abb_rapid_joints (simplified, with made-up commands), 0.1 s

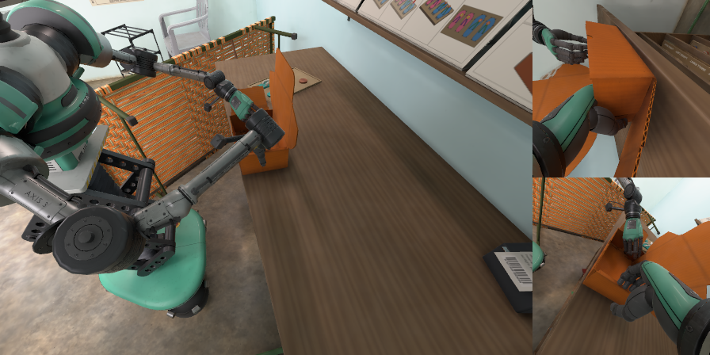R joints 67 43 -58 85 100 -70 -58, 543 -115 895, 8 9 -99, 3 99 10, 39, tips 15 20 124, 21 74 125, 4 73 125, -12 73 121, -27 75 109. L joints 41 49 -48 103 61 -32 -67, 583 133 833, 74 2 -67, -4 100 -2, 0, tips 11 -37 124, 21 -48 118, 6 -51 115, -12 -81 122, -27 -82 110. Torso joints 232. Base. Camera 476 -617 1369, 10 66 -75, 98 -20 -4
T_ROB_R: MoveAbsJ [67.4,42.8,-57.6,85.4,99.9,-69.8,-58.5], v10, fine, tool0;
T_ROB_R: g_MoveTo 38.6;
T_ROB_R: Set_thumb [14.6,20.0,124.0];
T_ROB_R: Set_index [20.9,74.4,125.0];
T_ROB_R: Set_middle [4.2,72.9,125.0];
T_ROB_R: Set_ring [-12.4,73.3,121.1];
T_ROB_R: Set_little [-27.5,75.4,109.1];
T_ROB_L: MoveAbsJ [40.6,49.1,-48.3,102.8,61.2,-32.2,-66.9], v10, fine, tool0;
T_ROB_L: g_MoveTo 0.0;
T_ROB_L: Set_thumb [11.5,-37.3,124.3];
T_ROB_L: Set_index [20.7,-48.4,118.2];
T_ROB_L: Set_middle [6.2,-50.7,114.9];
T_ROB_L: Set_ring [-12.2,-80.7,121.8];
T_ROB_L: Set_little [-27.5,-82.4,109.6];
Set_torso [231.5];
Set_base [0.0,0.0,0.0];

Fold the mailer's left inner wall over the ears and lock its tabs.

T_ROB_R: MoveAbsJ [67.3,42.3,-58.7,84.5,98.6,-69.9,-58.6], v100, fine, tool0;
T_ROB_R: g_MoveTo 37.6;
T_ROB_R: Set_thumb [14.7,20.1,124.0];
T_ROB_R: Set_index [20.9,72.1,125.4];
T_ROB_R: Set_middle [4.2,73.6,125.6];
T_ROB_R: Set_little [-27.5,75.6,109.1];
T_ROB_L: MoveAbsJ [40.9,48.8,-48.5,102.0,62.2,-32.2,-67.8], v40, fine, tool0;
T_ROB_L: Set_thumb [11.5,-42.3,123.3];
T_ROB_L: Set_index [20.6,-42.4,114.2];
T_ROB_L: Set_middle [5.2,-43.7,110.9];
T_ROB_L: Set_ring [-12.2,-80.8,121.8];
T_ROB_L: Set_little [-27.4,-82.5,109.5];
